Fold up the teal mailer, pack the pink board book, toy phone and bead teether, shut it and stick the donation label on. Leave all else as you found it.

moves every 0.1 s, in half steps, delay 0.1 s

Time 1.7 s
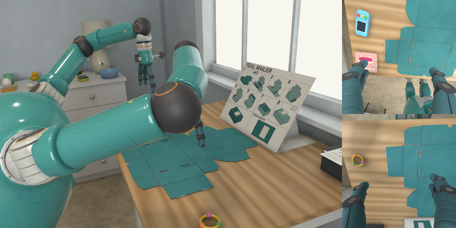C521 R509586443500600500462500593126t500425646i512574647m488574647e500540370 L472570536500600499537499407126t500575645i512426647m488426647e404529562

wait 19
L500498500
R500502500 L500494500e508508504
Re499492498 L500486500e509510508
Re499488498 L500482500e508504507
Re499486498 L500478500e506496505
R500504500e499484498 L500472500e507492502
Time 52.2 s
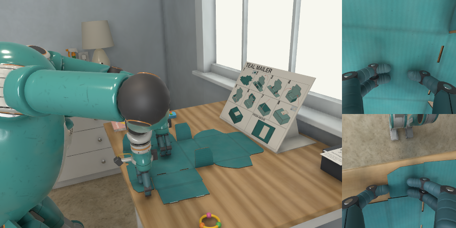C521 R471629439497599512475488596032t500473629i512523631m488523631e487535368 L484629495501600500473501596030t500524629i512477630m488477631e436563553

R500498507
R500490507507500502500t500506502 Lt500501502
R499484508510500503500
R498476511512498503500t500507498
R498472514512498503500
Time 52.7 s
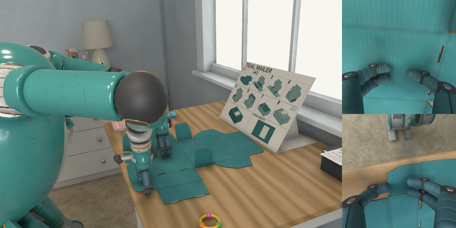C521 R471627440496599515475485596032t500473633i512523631m488523631e486534366 L484628495501600499473501596030t500524630i512477631m488477631e436563553

R500480513t500509495 Lt500501501m500496503
Rt500510494 Lt500500501
Rt500511494
Rt500511494
Rt500511494
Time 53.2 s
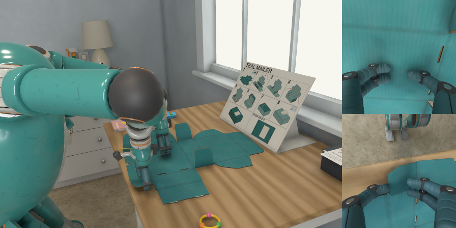C521 R470624440495598519475480595032t500474631i512523631m488523631e484531364 L484628495501600500473501596030t500524630i512477631m488477631e436563553

R499494516504500502500
R498482521510500503500t500510495 Lt500499500
R496472528515500504500 Li500489506m500496503
R495470526516500505500t500500501
R498474511515500504500t500494503
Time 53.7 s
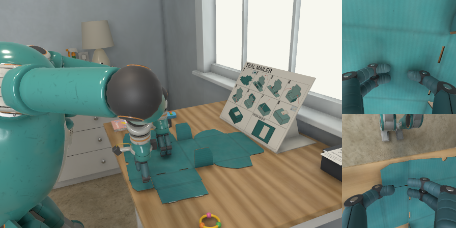C521 R469619444493596526475473593022t500484626i512523631m488523631e484530363 L484628495501600499473501596030t500524629i512476631m488477631e436563553

R507490480t500493503
R512510459t500495502 Li500490506
R513530458498500501500
R510544470494500499500
R505552486493500498500 Li500490506
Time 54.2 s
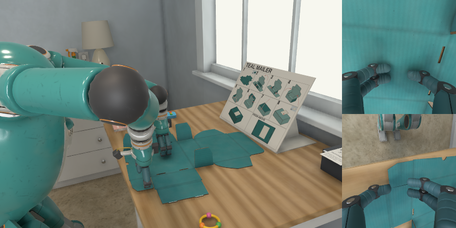C521 R471621438492595530476469592029t500477629i512523631m488523631e479529355 L484629495501600499473501596030t500524629i512477631m488477631e435563553

R499544506494500499500e519524526
R496520528 Lt500499500
R494496542504500502500 Li500491506
R492476543511500502500 Lm500496502
R490462550517498502500t500506498
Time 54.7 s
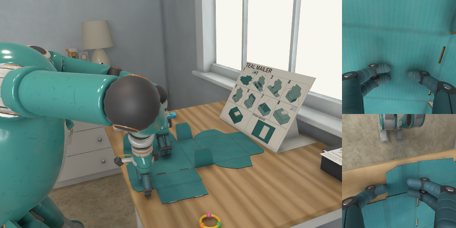C521 R470626442492596528476470593036t500469632i512523631m488523631e483534360 L484629495501600499473501596029t500523629i512477631m488478631e436564553

R490458553515498504500t500510497
R488466551510500503500t500505499 Lm500495503
R487476552t500501500 Li500488507
R486490555 Lt500501501
R488504557498500501500t500499500
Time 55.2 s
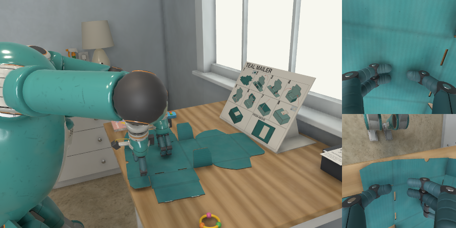C521 R466618456490592537476462589028t500477629i512523631m488523631e486533366 L484629495501600499473501596027t500523629i512478630m488478630e436564553

R490518553497500500500e525522566
R489532548497500500500 Li500487506
R493540538497500500500 Lm500495503
R496540518 Lt500502501
R501530504
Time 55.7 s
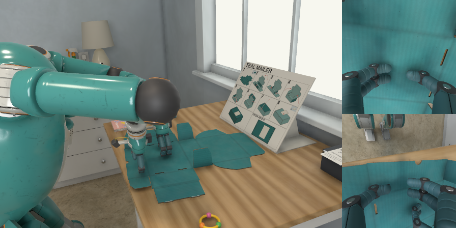C521 R463624468490593535476464590029t500477629i512523631m488523631e491540382 L484629496501600499473501596027t500523629i512478630m488478630e436564553

hold
Lt500502502i500486507
hold
hold
R503484488497500500500t500498502 Lm500495503
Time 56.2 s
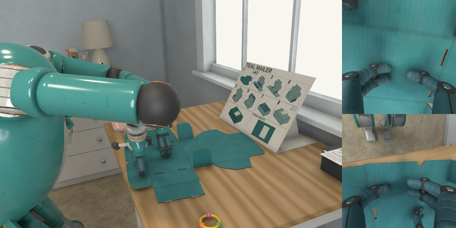C521 R463626468491594534476465591028t500477628i512523631m488523631e491543383 L484629496501600499473501596028t500523629i512478630m488478630e436564553

R506464475492500499500 Lt500503502i500485507
R506458468485500496500t500499501
R503468460478500494500
R502484456473500490500t500501499
R502500456473500488500 Lm500494504
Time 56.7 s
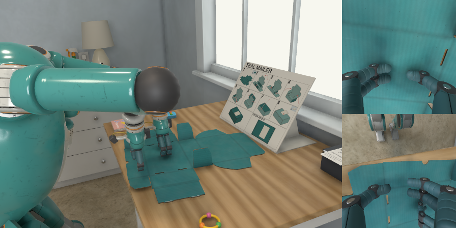C521 R464619460495598521475478594030t500476630i512523631m488523631e492535382 L484629496501600499473501596028t500523629i512478630m488478630e436564553

R502512456474502485500 Li500484507
R500518457475502484500e506498531 Lt500504502
R501514474484500489500
Li500484507
hold
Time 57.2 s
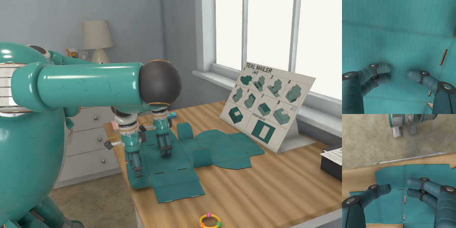C521 R464621450507600502474500597029t500476629i512523631m488523631e493533388 L484629496501600499473501596029t500524629i512478630m488477631e435563553

hold
R501498524512502506500 Li500484507
R499494548527504512500 Lm500494503
R498492557534504515500
R499492556532504516500
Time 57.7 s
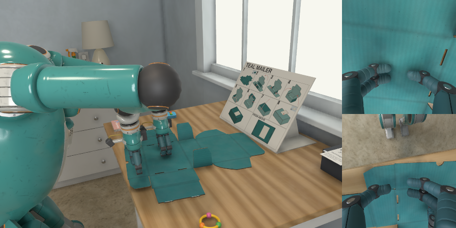C521 R464620457501599514476487596029t500476629i512523631m488523631e492534386 L484629496501600499473501596029t500524629i512478630m488477631e435563553

R504482542524502512500 Li500483507
R510472520516502508500
R517464482502502503500
R520462447490500500500 Lt500502502
R519472421483500498500e480450447
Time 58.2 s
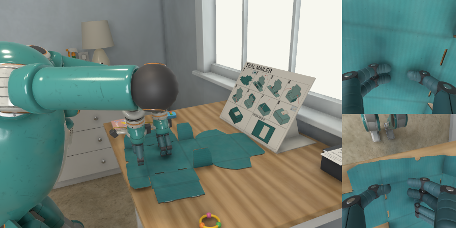C521 R466613461494596527480473594029t500476629i512523631m488523631e491533380 L484629496501600499473501596029t500524629i512477630m488477631e435563553

R513486408483500498500
R509498416
R507506432500500500500
R506522455510500503500 Lm500495503
R506538478515500504500
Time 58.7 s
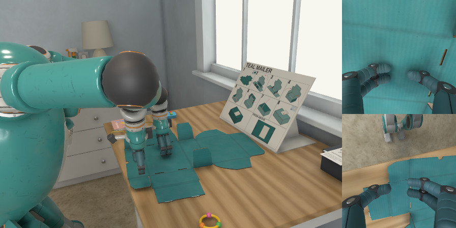C521 R468611440496598521480479596029t500476629i512523631m488523631e483525362 L484629496501600499473501596029t500524630i512477630m488477631e435563553

R504558492512500503500
R502566496507500502500
R502544499
R502514499502500499500
R502502499
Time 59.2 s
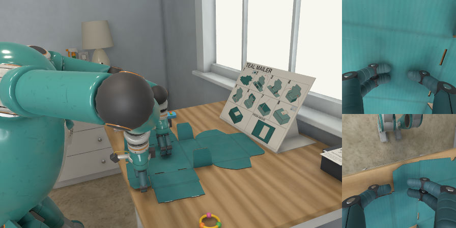C521 R469623439493596528480471594029t500476629i512523631m488523631e480532357 L484629496501600499473501596029t500524630i512477630m488477631e436563553

Lm500496503
R503504500
R502518503498500501500
R500532510497500500500 Li500484507
R496522525 Lt500502501
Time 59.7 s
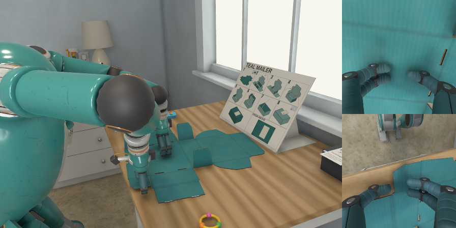C521 R469625439494596528480471594029t500476629i512523631m488523631e481533357 L484629496501600499473501596029t500524630i512477630m488477631e436563553

R493502540503500500500e521510534
R495480544510500503500
R493464550515500504500 Lt500501501
R494458555517498502500t500510498
R494458562516498501500t500514496 Li500485507
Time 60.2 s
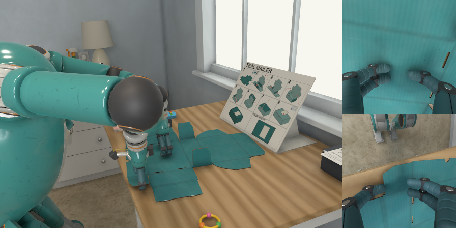C521 R466623447493594532482467593040t500466632i512523631m488523631e484535363 L484628496501600500472500596031t500525630i512476631m488477631e436563553

R496470568t500516496 Lt500499501
R494484572t500517496
R492502573t500514497 Lt500499500
R490516563498498501500 Lt500499500i500486507
R491528552497500500500t500503499 Lt500499500
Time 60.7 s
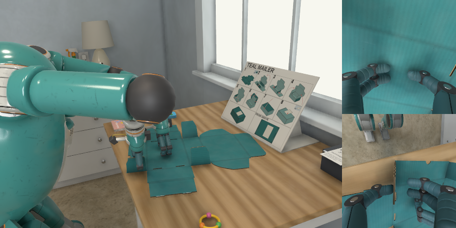C521 R464618462492593537481462591024t500482627i512523631m488523631e489537374 L484628496501600499472501596031t500524630i512476631m488477631e435563553

R493538540497500500500t500500501 Li500487507
R495540524t500497502e506528535 Lt500499500
R500534507t500495503e502518516 Lt500499500m500497503
R502522499t500493504i500498499 Li500487507
R502512496500500500500t500490507 Li500488507
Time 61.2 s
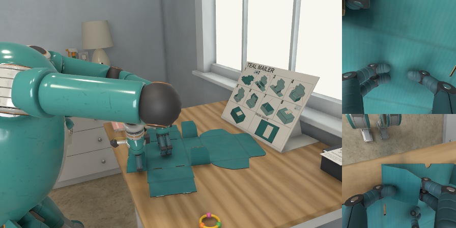C521 R462626471492593535481464591021t500486623i512526632m488524631e492544386 L484629496501600499472501596030t500524629i512476631m488477631e435563553

R502510496t500488508i500496498 Lm500497502
Rt500487509i500495498
Rt500487510i500495498m500498499
Rt500486510i500494498 Li500488507
Rt500486511
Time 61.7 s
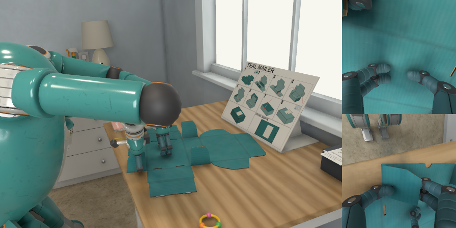C521 R462626471493594535481465592025t500481624i512525631m488523631e492544386 L484629496501600499472501596029t500523629i512477631m488477631e435564553

R503502490498500501500t500485511i500494498m500498499 Lm500496502
R504482479494500499500t500485511i500494497
R506466471489500498500t500488508
R504462465483500498500t500501500i500501500m500501500 Li500488507
R499474458476500495500t500509495
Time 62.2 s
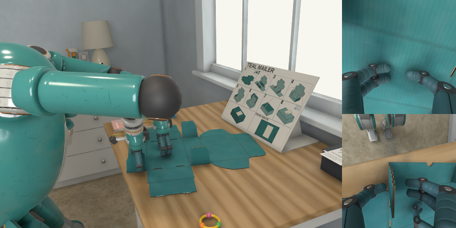C521 R463622468494595530480470593037t500466635i512519629m488522630e492540385 L484629496501600499472501596029t500523629i512477630m488478631e436564553

R499490456471500492500i500503502 Li500489507
R499504456472500489500t500506496
R498516454472502486500t500503498
R498518461478502487500i500501500
hold
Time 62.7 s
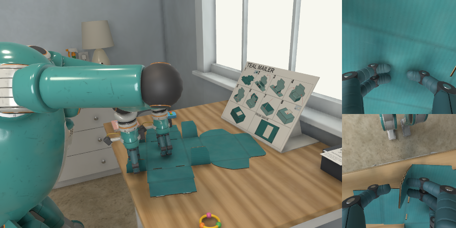C521 R462621454505600504480497598029t500476630i512522631m488523630e493535390 L484629496501600499472501596029t500523629i512477630m488478631e436564553

R502504496496500498500
Lt500501500
hold
R501500502501500502500
R500498527511502504500
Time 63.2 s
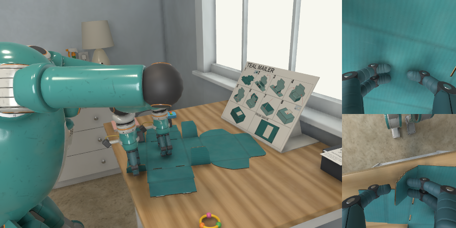C521 R462621453507600501479500598029t500476630i512523630m488523630e493535392 L485629495501600499472501596029t500524629i512477630m488478631e436564553

R500496560524506509500e500506500
R501494579533508510500e500512500
R501492579534508512500e499518498
R504486565528508511500
R508476544520508507500
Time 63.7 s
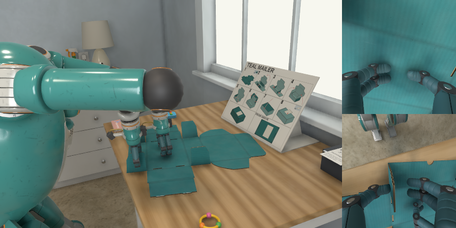C521 R462619470499597524486476596029t500476630i512523630m488523630e493538392 L485629495501600499472501596029t500524629i512477630m488478630e436564553

R511466504506504505500
R514460462494502502500
R513468428484502499500
R506482408482500499500 Lt500500501
R501496412
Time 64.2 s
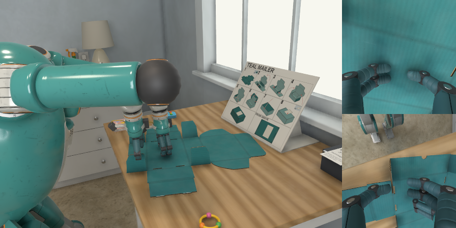C521 R464611465498597524490476597029t500476630i512523630m488523630e492532385 L485629495501600499472501596029t500524629i512477630m488478630e436564553

R501504424
R500520450507500502500
R501534474514500502500e478514447
R502552489514500502500e486528468
R502566493510500500500e494540485
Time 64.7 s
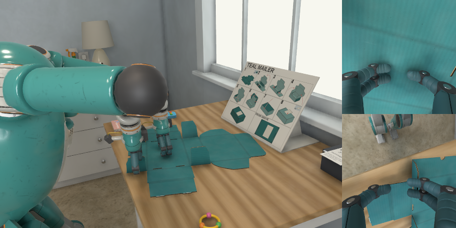C521 R464614449497597525490475596029t500476630i512523630m488523630e486531367 L485629495501600499472501596029t500524629i512477630m488477631e435563553

R502552496
R501546494m500500502
R504502502500500500500i500500504m500500503 L504502502500500500500
Rm500500504
hold
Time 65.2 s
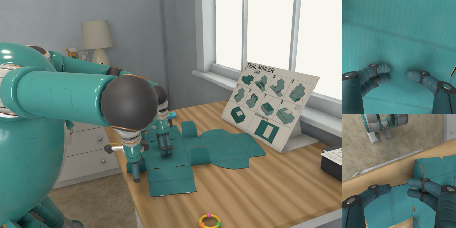C521 R465618447497593537490463592029t500476630i512523631m488523631e482533359 L485628496501600499472502596031t500524630i512476632m488475632e435563553

Rm500500501 Lm500502499
R501506502 Li500492504
R500498503m500500499 L501504502500502500500
R500476503493500500500 L501498512501506502500m500502499
R497458510489500498500 L502494523503510500500i500494502
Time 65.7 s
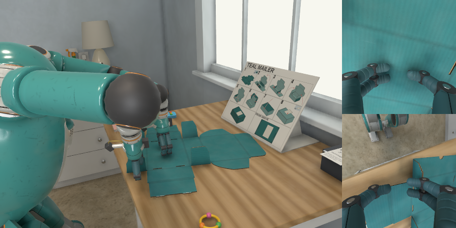C521 R465617448497594534490466593029t500476630i512523632m488522631e483533361 L485628496501600499474502596032t500524630i512474634m488476631e435563553

R490464527479502496500i500500499 L504498532503516500500i500497501
R484478545471502494500 L504508532501520502500i500504498
R484486555465502494500e548490644 L505516526501518502500i500507496
R484492555466502491500 L503522520501512502500i500508496
R483500548470502493500 L500528513i500507497
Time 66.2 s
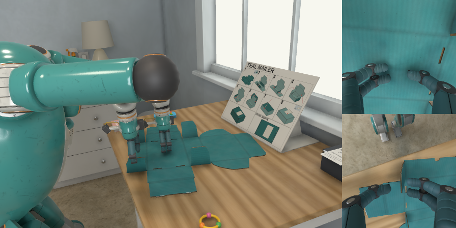C521 R462609457503599512490488599029t500476630i512522631m488522631e491529382 L486628503500600500488500599032t500524630i512473632m488477631e434561556

R485508536476500495500 L498530507503502500500i500506499
R493506518488500497500
R501504504 L496526505501500502500
Lm500500502
hold
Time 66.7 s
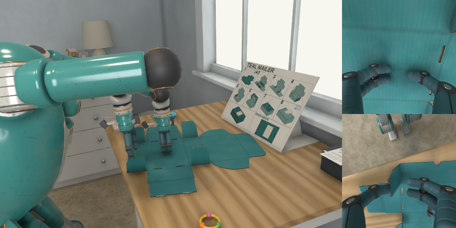C521 R459610462507600498490503599029t500476630i512522631m488522631e494529404 L486629503501600500490500599028t500524628i512479629m488477629e434561556

Li500501502m500500503
Lt500500503
R503506488503500500500 Li500501503
R506516471504500499500 Li500500503
R505528474504500499500 Lt500501503i500500503m500500503
R504538492 Lm500499504
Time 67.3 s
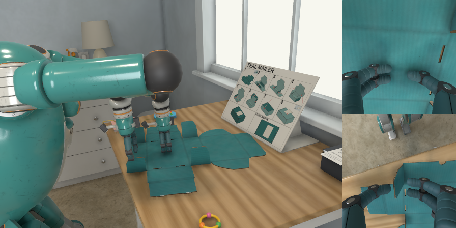C521 R460612459507600500490501599029t500476630i512522631m488522631e494530400 L486629503501600500490500599028t500523629i512479629m488478629e434561556

R503542510 Lt500501504i500499504m500499504
R501540522
R502526519 Li500498504
hold
hold
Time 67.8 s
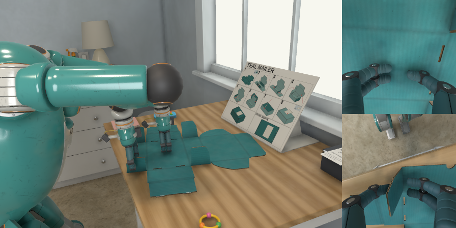C521 R460621461507600501490500599029t500476630i512522631m488522631e494537402 L486629503501600500490500599028t500523630i512479630m488478630e434561556

Li500497503m500498503
hold
hold
R504500502 Li500496503
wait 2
R503500500 Li500496503
Lt500502502m500498503
Rt500505500i500495500m500495500 Li500495503
R502500503 Lt500503502
R502500506i500495500m500495500 Lt500503503i500495504
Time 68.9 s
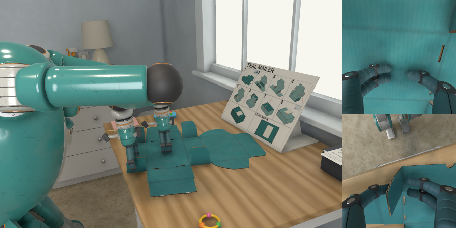C521 R460621461507600501490500599027t500477630i512522631m488522631e494537401 L486629503501600500490500599028t500523629i512479630m488478630e434561556

R502502506t500503500i500495500m500495500 Li500494504
R502502506i500495500m500495500
Rt500503500i500495500m500495500
R501500504t500504500i500495500m500495500
Rt500504500i500495500m500495500 Li500493504m500497504
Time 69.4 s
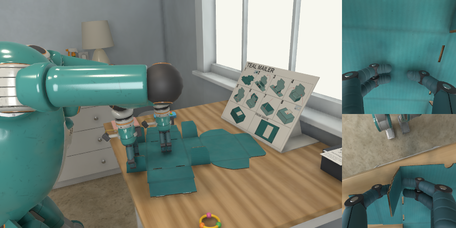C521 R460621462507600501490500599014t500482630i512514631m488514631e494537402 L486629503501600500490500599028t500523629i512479630m488478630e434561556

R502500503t500504500i500495500m500495500 L496526505t500504503
Rt500504500i500495500m500495500 L496520505
Rt500505500i500495500m500495500 L496512505i500493505
Rt500505500 L496500505i500492505
R502500499500498500500t500501498i500499499m500499499 L497490502501498502500i500493504
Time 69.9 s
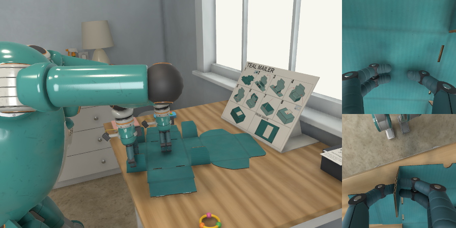C521 R460621463507600501490500599001t500488630i512507631m488507631e494537403 L486628504501600500490500599029t500524630i512478631m488477631e434561557

R504500495500496500500t500505495i500495496m500495496 L496488498501496502500t500501500m500499501
R506502491500494500500t500510492i500491494m500492494 L495490496500492500500t500498498i500499499m500502498
R508502487500490500500t500511492i500491494m500491494 L491496494500490500500t500497498i500504497m500503497
R508502481498486501500t500511493i500490495m500491495 L488500494500486500500i500506496
R510502480498484501500 L487500492500484500500
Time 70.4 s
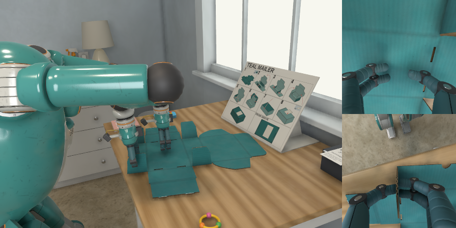C521 R461620461507600501485500599000t500490628i512505630m488505630e494536400 L485626504500600500485500599033t500525630i512473633m488476632e433560557

R513502480500482500500 L487502492500482500500
R514502479500482500500m500491495e498486474 L487502492500482500500
R513502480500482500500e498486477 L486502491500484500500
R511502484500486500500 L488502491500486500500
R507502490500490500500 L492504496498490501500
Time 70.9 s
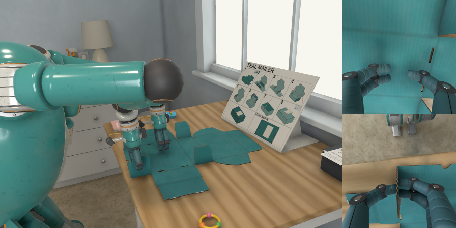C521 R465621456507600502470500595000t500490629i512505630m488505630e493533394 L482626502500600501470500595029t500524630i512477631m488477631e432562558

R505500494500494500500 L495502496498494501500
R505500496500496500500
hold
R500502500
hold
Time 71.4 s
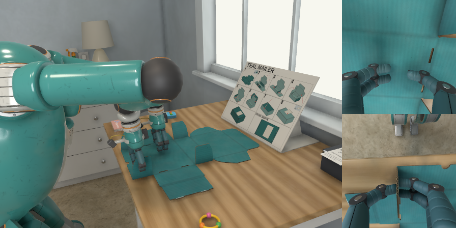C521 R466621454507600503464500593000t500490629i512505630m488505630e493532391 L480626501500600500465500594029t500524630i512477631m488477631e432562558

hold
hold
hold
R496502498 L496502498
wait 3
R500500500t500507496i500494496m500494496 L503510498
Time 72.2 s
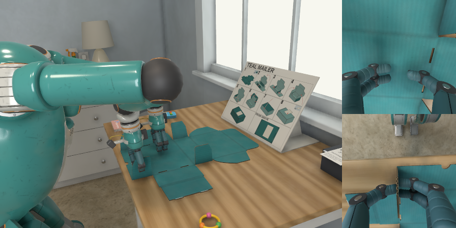C521 R466621454507600503464500593000t500490629i512505630m488505630e493532391 L480626500500600500465500594029t500524630i512477631m488477631e432563558

R500500500501500502500t500501499i500499499m500499499 L508518494502502499500
R503498500505500504500t500499500i500501500m500501500 L507522492
R504496499510500507500t500497500i500503500m500503500 L506520495500502500500
R506494501516500511500t500497500i500504500m500504500 L503522498
R508492501522500513500t500494500i500508500m500508500 L502526499
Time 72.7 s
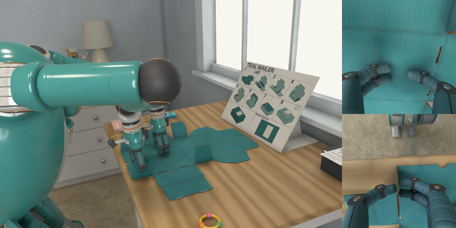C521 R466620454503600508465493593003t500487629i512507631m488507630e493532388 L481629499500600500466500594028t500524629i512479629m488479630e433564556

R511492502524500515500t500487500i500515500m500515500 L500526500i500498502m500498502
R511492502524500515500 Lm500497502
R512492503522502513500t500493500 Li500497503
R509494506521502512500t500499500 Li500497504m500496503
R501494524517500510500t500501500 Lt500498503
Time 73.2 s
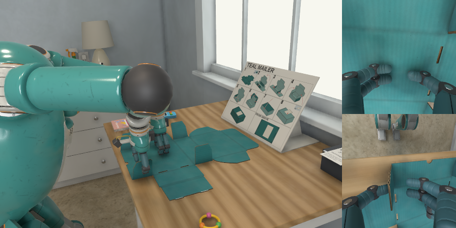C521 R467618455492596527467472590029t500475629i512521631m488521630e488532373 L481629499501600500466500594028t500525628i512479628m488479629e433564556

R491496542512500506500 Li500496505m500495504
R487506552t500501500e518514544
R486518551t500502500 Lt500498503m500495504
R488528547499500498500 Lt500498503i500495505m500494504
R490536537496500498500
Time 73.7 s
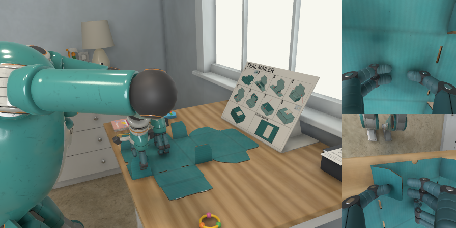C521 R464620466487593535469463587029t500476629i512523631m488522630e490535378 L481629499501600500466500594028t500524629i512479629m488479629e433564556

R495538524 Lt500499503i500495505m500494504
R500532507t500500501 Lt500499503
R503518500 Li500495505m500493504
Lt500499503i500494505
L502528499m500493504
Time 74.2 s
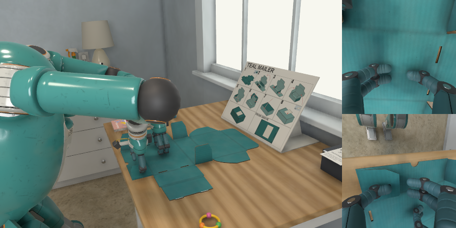C521 R463626470489594533469465588027t500478629i512523631m488522630e492541386 L481629499501600500466500594028t500523629i512478630m488479630e433564556

Lt500499504i500494506
Rt500498502 Lt500500504
Rt500497502 Lm500492505
R504504499 L501522502i500493505
R511476484500500500500 L506490511t500500503
R520444470496500498500t500497502 L512452526498500501500i500493505
R530428470490500497500t500498501 L521426544493500498500t500501500i500496502m500497501e490452537
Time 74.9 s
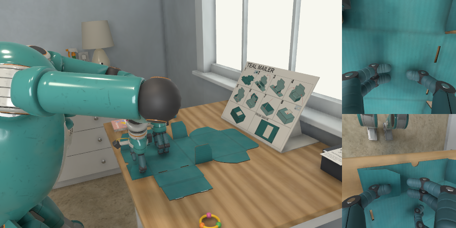C521 R463625470488594532469466589028t500477629i512523631m488522630e492540385 L481628500500600500466500594028t500522631i512478631m488477631e433564557

R536440475482500496500t500500499 L522424559489500496500t500501497i500503497m500504497
R548470494474500492500t500501499 L527436570486500495500i500505496m500506496
R558494514467500490500e513474570 L532446573484500495500i500505496
R560512530467500490500e514488592 L536466575484500495500
R556522541473500490500e509502593 L539482573484500495500
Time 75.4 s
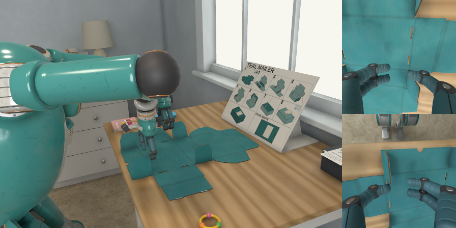C521 R474612464494598517467482593030t500476630i512523631m488522630e492527388 L488611514504600491466509594031t500524630i512476632m488476632e427553568

R549538556484500495500 L539500566485500496500
R541548564493500498500 L535510554485500494500
R528558551 L526530528485500494500
R517558532 L516540505486500495500
R506558515 L514544485486500495500
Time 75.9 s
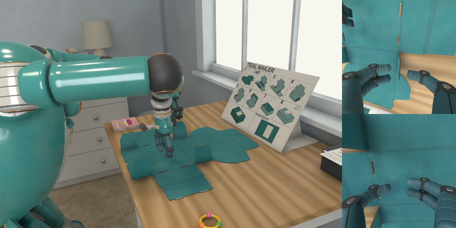C521 R487621477499600500466500594029t500476630i512523631m488522630e493534410 L497608530509597476467525591030t500524630i512477631m488477631e423554572

R501552504 L509542476486500495500
R499534498 L504528482
Rm500501501 L502512493
R499524496498500501500t500501501i500500501m500500501
Rt500505500i500497500m500497500
